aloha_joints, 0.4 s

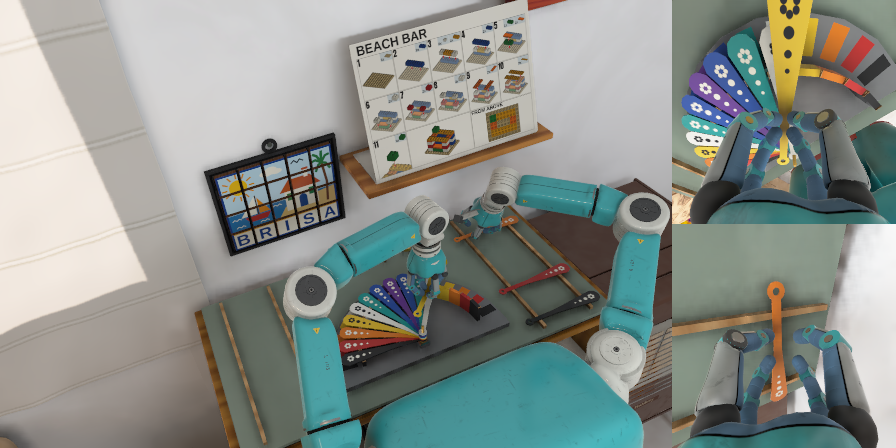R joints 110 75 -84 97 -90 73 -88, 604 -310 47, 43 0 -90, 64 -70 31, 32, tips 0 -23 124, 23 0 123, 0 23 123, -23 0 123. L joints 131 24 -80 76 -60 93 -8, 422 -63 101, 0 0 -100, 1 -100 0, 12, tips 0 14 122, 12 0 122, 0 -12 122, -13 0 122. Torso joints 193. Base. Camera -361 352 1061, 73 -21 -64, -36 -93 -11
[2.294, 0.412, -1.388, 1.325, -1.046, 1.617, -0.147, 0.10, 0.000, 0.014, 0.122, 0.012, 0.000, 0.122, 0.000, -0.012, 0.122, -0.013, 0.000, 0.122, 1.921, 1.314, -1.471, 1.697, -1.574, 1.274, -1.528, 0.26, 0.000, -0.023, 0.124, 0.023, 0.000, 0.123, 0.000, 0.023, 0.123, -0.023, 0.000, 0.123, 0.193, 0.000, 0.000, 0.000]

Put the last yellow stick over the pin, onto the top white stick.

[2.299, 0.386, -1.378, 1.306, -1.056, 1.620, -0.196, 0.00, 0.000, 0.008, 0.119, 0.002, 0.000, 0.117, 0.000, -0.001, 0.117, -0.002, 0.000, 0.116, 1.921, 1.314, -1.471, 1.697, -1.574, 1.274, -1.528, 0.26, 0.000, -0.023, 0.123, 0.023, 0.000, 0.122, 0.000, 0.023, 0.123, -0.023, 0.000, 0.123, 0.193, 0.000, 0.000, 0.000]
